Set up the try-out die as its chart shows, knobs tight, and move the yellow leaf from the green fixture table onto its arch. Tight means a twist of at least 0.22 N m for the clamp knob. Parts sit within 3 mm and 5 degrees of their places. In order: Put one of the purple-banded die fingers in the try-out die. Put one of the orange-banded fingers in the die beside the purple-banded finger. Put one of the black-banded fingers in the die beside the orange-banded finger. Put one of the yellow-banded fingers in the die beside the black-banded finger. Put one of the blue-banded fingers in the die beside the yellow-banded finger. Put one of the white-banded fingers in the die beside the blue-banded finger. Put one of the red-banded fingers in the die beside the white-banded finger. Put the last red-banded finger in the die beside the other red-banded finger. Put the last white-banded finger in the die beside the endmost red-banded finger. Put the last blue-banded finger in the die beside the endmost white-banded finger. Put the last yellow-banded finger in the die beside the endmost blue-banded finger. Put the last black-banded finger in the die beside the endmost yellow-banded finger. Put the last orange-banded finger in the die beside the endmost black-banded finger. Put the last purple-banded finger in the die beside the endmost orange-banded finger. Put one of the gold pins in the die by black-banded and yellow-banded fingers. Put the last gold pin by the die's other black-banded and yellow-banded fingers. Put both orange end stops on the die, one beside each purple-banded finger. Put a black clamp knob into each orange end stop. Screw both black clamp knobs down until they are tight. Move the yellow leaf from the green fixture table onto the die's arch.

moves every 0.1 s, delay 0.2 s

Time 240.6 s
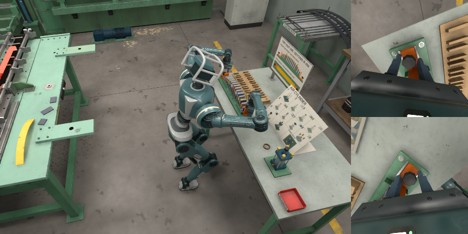C547 R636829557501600501464501407042e624765483 L607829688500600500597500475042e532773697

R500501500499464500500 L500500500501464500500
R500500500500485500500 L500500500500485500500
R500500500 L500500500500497500500
R500500500500500500460 L500500500500500500460
R500500501500501500460 L500500500500501500460
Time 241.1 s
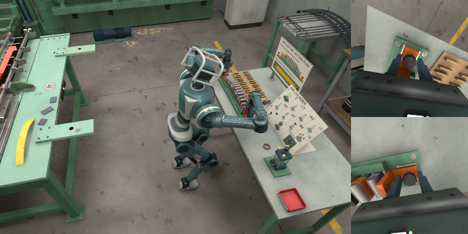C547 R636829557501600501527501404042e624767482 L607829688500600500593500538042e532773697

R500500500500501500460 L500500500500500500460
hold
R500500500500501500500 L501500500500502500500
R500500500500518500500 L501500500500519500500
R500500500500540500500 L501500500500540500500
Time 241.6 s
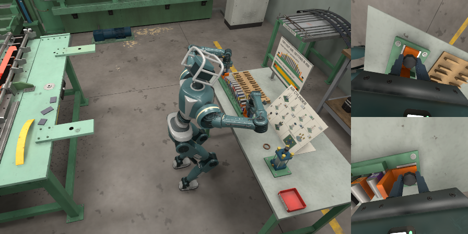C547 R636829557501600501526501403032e624767482 L607829688500600500593500537032e532773697

R500500500500552500500e499494501 L501500501500552500500
R500500500501555500500 L501500501500555500500
R500500500501554500500 L501500501499555500500e499499500
R500500500501554500500 L501500501499556500500
R500500500501555500500e498492500 L502500500500556500500
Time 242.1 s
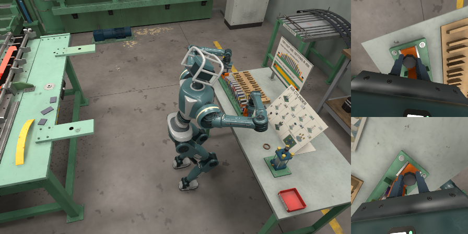C547 R636829557501600500449501414032e624765483 L607829688500600500592500460032e532774697

R500500500501555499500 L502500500500555500500
R500500500501554499500 L502500500500555500500
R500500500501555499500 L502500500499556500500
R500500500501555499500e497492501 L502500500499555500500e500498501
R500500500501555499500 L502500500499555499500
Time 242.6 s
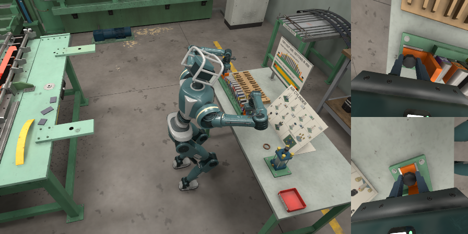C547 R636829557501600500400501499032e623762484 L607829688500600501513501401032e532774697

R500500500500554499500 L502500500499556499500
R500500500500554499500e498491503 L502500499499556500500
R500500500500555499500 L502500499499556500500
R500500500500555500500 L502500499498555500500
R500500500500555500500e497490503 L502500499498556501500e501498500
